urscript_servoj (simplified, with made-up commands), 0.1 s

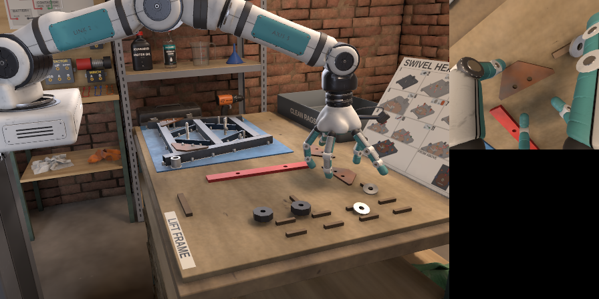R joints 19 67 46 1 65 156, 759 -237 45, 4 0 -100, -100 -8 -4, 99, tips 0 -58 147, 113 -37 129, 34 47 147, -34 47 147, -113 -37 129. Torso joints 694. Base. Camera 258 -982 394, 26 91 -33, 96 -29 -4
servoj([0.3327, 1.1730, 0.8033, 0.0181, 1.1294, 2.7228])
rq_move(95)
set_thumb([0.000, -0.058, 0.147])
set_index([0.113, -0.037, 0.129])
set_middle([0.034, 0.047, 0.147])
set_ring([-0.034, 0.047, 0.147])
set_little([-0.113, -0.037, 0.129])
set_torso([0.694])
set_base([0.000, 0.000, 0.0000])

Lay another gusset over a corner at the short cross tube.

servoj([0.3326, 1.1974, 0.7965, 0.0177, 1.1117, 2.7317])
rq_move(94)
set_little([-0.112, -0.036, 0.129])
